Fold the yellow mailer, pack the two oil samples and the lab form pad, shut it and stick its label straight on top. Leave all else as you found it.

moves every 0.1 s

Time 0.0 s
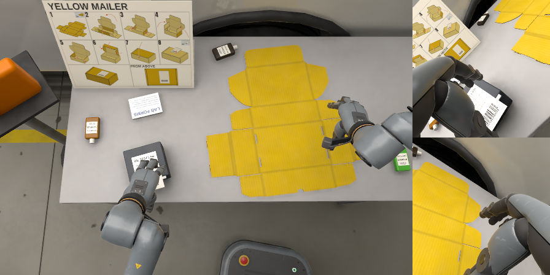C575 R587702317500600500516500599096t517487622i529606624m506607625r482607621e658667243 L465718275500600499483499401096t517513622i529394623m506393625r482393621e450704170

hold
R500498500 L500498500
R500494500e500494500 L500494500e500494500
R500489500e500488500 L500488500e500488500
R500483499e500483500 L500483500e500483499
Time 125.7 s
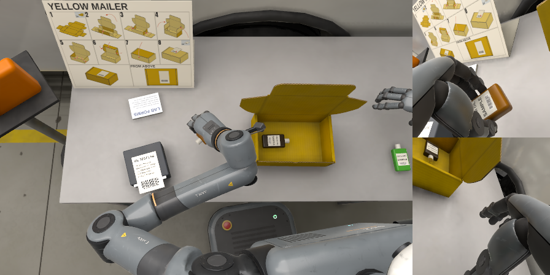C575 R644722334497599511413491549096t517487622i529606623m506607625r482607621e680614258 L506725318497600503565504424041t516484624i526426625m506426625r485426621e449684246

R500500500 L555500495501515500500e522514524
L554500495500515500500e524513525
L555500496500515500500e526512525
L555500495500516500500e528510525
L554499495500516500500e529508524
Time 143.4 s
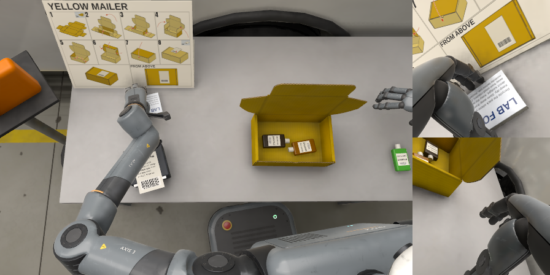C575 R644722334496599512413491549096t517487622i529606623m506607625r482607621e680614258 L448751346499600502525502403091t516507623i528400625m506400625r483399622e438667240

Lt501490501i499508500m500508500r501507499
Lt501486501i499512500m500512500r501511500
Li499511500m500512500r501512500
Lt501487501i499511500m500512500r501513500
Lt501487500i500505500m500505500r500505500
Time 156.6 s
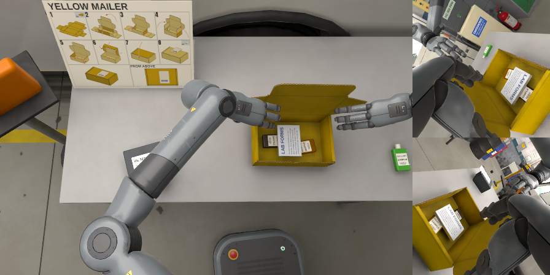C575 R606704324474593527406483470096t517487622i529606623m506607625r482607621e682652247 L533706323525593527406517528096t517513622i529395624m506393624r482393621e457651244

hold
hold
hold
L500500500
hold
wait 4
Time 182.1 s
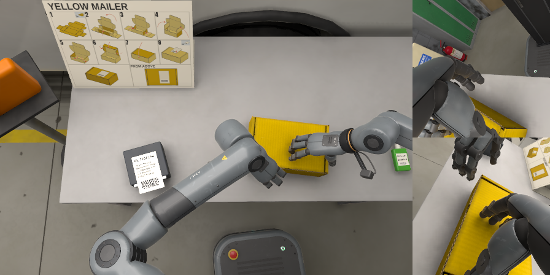C575 R580727299506599486403509523096t517487622i529606623m506606625r482607621e672653259 L538724288512598519424497565087t517505624i528402625m506401625r483401621e456668236

R503497498498501498500 L485500499502485493500t500490500i499509500m500510500r501511500
R507493502500500498500m500491501 L481499498502483492500t500489500i499510500m500511500r501512500
R514490507503499498500m500498500 L481499497502483492500t500490500i499510500m500511500r501512500
R524487513506498498500m500509499 L482499498502483492500t500490500i499510500m500512500r501512500e483490469
R533486518508497498500m500512498 L483499498502483492500t500490500i499510500m500512500r501512500
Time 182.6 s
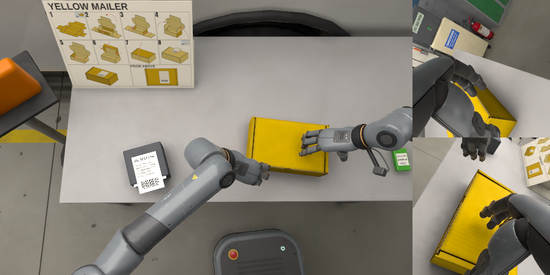C575 R588723303509599492403511522096t517487622i529606623m506599626r482607621e676649256 L528723288518595527407507537056t517490624i527417625m506418625r484420621e446665220

R537485520508496498500 L482499498502483492500t500491500i499510500m500512500r501512500
R534486518508496498500m500505499 L482500498503483492500t500491500i499512500m500512500r501511500
R520491511505498499500 L482500498503483492500t500491500i499506500m500506500r500505500
L482500497502483492500t500491499i499507499m500505499r500504500
R500500501 L482500498502483493500i499507499m500504499
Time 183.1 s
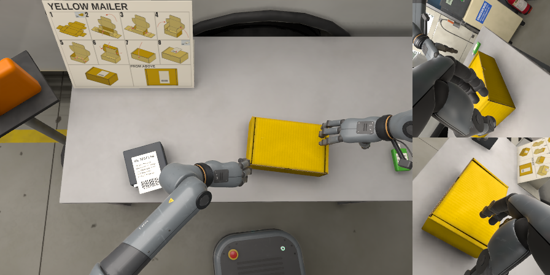C575 R600718309511599501402510519096t517487622i529606623m506607625r482607621e681645251 L520723287521591537402519509031t517478624i526429625m506430625r485431621e441658203

L482500499502483493500t500499500i500503500m500502500
L482499498502483492500t500498500i500502500m500501500e496482478
L483499497503483492500t501487497i500506498m500503499e497481480
L483500498503483492500t500498500i500501500m500501500
L483500498502483492500i500498500m500499500
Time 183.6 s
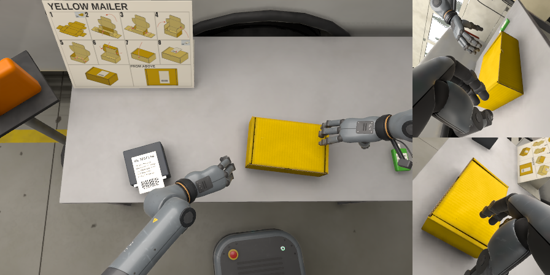C575 R600718309511599501402510519096t517487622i529606623m506607625r482607621e681645251 L509722286520585548410535475018t517469623i525436624m506434624r486432621e439649191

L482500498502483493500
L482500498502483493500
L483499498502483492500
L483499498503483492500t500501500
L483499498503483493500
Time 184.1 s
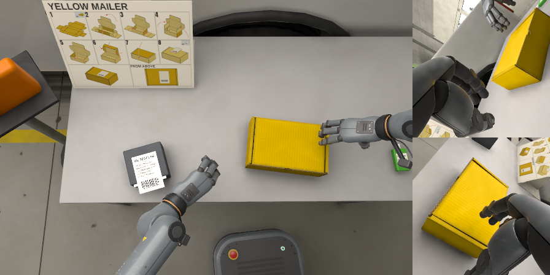C575 R600718310511599501402510519096t517487622i529606623m506607625r482607621e681645251 L499721286515581557428549450024t517473624i525433624m506432624r486432621e440649180

L483500498502483493500
L483500498502483492500
L483500498503483492500e506509482
L483499498503483493500e506509482
L483499498502483493500
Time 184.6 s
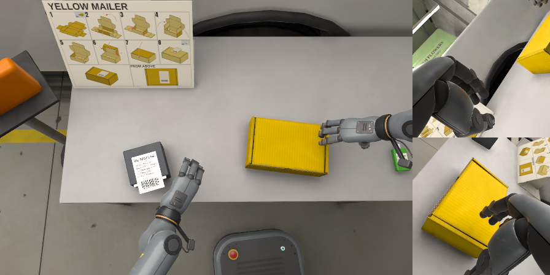C575 R600718310511599501402510519096t517487622i529606623m506607625r482607621e681645251 L490721285506577564455560433025t517474624i525433624m506432624r486432621e442652170

L483499498502482492500
L484499499502483492500
L484500499502483492500
L483499499503483493500
L483499498502483493500
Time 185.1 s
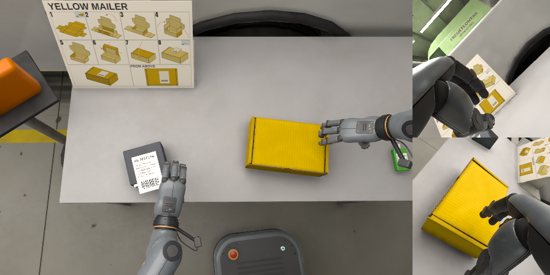C575 R600718310511599501402510519096t517487622i529606623m506607625r482607621e681645251 L480720285496574567488567426025t517474624i525433624m506432624r486432621e445656164

L484499498502483492500e507513490
L484499499502483493500e509517490
L485499499502484493500e509517493
L491499499502490496500e504508497
Le501503500
